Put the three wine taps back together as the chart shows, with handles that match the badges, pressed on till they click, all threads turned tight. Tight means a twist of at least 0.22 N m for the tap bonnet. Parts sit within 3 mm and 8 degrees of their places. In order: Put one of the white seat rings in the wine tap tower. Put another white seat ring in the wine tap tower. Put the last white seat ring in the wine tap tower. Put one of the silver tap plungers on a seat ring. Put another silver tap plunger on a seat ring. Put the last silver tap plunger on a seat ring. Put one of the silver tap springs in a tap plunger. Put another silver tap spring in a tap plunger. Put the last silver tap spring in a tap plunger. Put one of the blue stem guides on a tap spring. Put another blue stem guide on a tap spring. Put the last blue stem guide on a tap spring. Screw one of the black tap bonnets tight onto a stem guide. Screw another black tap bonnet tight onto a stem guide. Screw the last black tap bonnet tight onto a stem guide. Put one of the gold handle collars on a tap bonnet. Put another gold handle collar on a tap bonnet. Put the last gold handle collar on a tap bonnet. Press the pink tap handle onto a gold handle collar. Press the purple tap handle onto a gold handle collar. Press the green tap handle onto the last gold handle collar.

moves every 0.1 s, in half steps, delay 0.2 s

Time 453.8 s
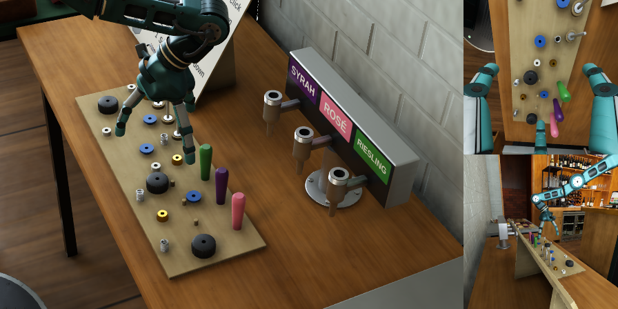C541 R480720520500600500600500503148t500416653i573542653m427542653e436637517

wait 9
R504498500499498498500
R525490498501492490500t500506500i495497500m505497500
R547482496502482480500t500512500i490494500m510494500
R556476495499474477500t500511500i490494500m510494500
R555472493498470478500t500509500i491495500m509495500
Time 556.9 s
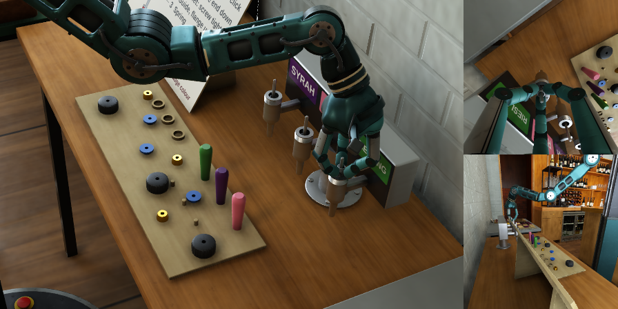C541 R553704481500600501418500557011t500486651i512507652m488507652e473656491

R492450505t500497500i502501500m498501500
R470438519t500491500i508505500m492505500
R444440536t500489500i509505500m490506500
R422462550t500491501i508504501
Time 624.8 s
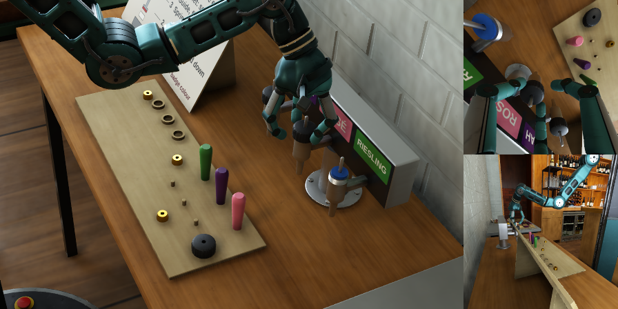C541 R535706504500600501417500556045t500468652i525514651m473516651e459667501

R576500497m508496498
R538504511m510494497
R493500538t500499500
R468496561m501500500
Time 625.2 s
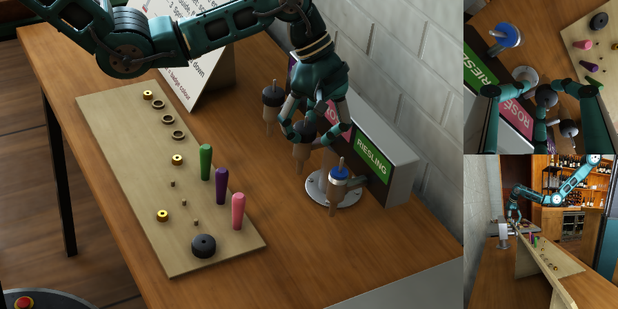C541 R546705504499600500418500557044t500471651i527515652m473516651e468660502

R465498572i494497498
R469500534i491495497m498501501
R470504479
R462504441i499499500
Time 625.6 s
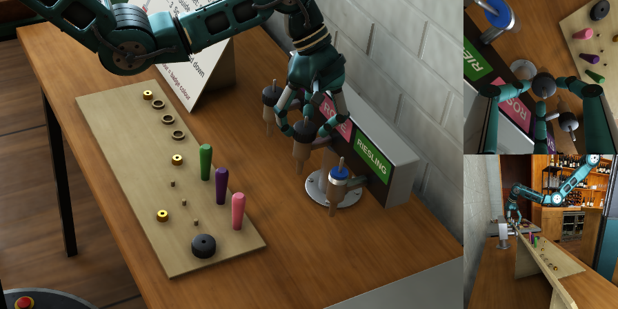C541 R540705514501600500418500557044t500470651i527516652m475514651e464663506

R455506429t500506499
R485502455t500510498i501501501
R534496486t500507498
R570498498t500501500
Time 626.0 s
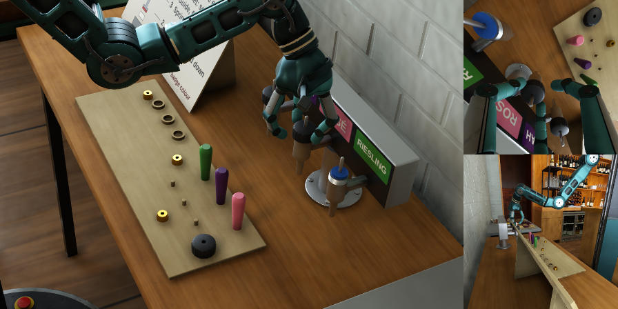C541 R535706504500600501418500557044t500469652i525514651m473516652e459668501

R579500497t500499500m507496498
R541502512m510494497
R493500538t500499500
R468496561i497498499m501499500
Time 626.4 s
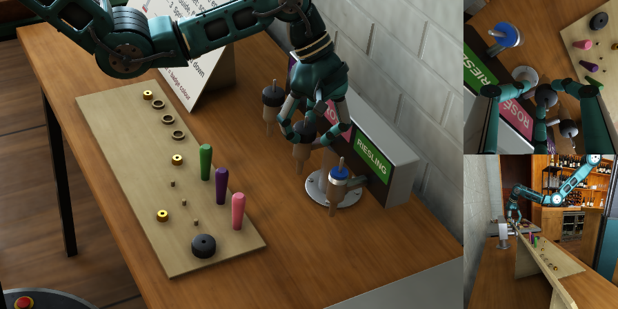C541 R546706504499600500418500557045t500471651i527516652m472516652e468660502

R463498571i494496498m499501500
R470500535i491495497
R471504481i493496498
R462504441i499499500
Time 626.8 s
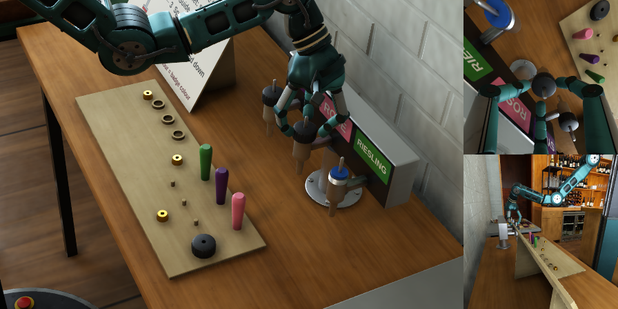C541 R540705514501600500418500557044t500469651i527516651m475514651e464663506

R455506426t500505499
R484504453t500510498i502501501
R534496486
R570498498t500501499
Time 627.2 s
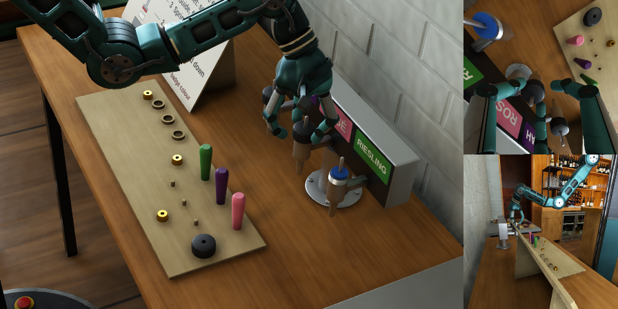C541 R535706504500600501418500557044t500468652i524514651m473516651e459668501

R579500497t500499500m507496498
R541502512m510494498
R493500538
R468496561m501499500
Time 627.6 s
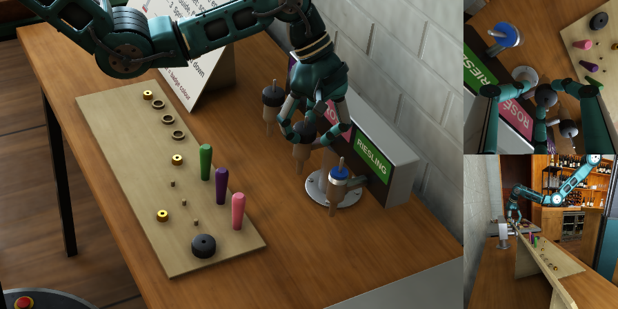C541 R546706504499600500418500557045t500471651i527516652m473516651e468660502

R467496575i494496498m499501500
R486498559i491495497
R498504527i493496498
R504504500t500498501i500500501m498501501
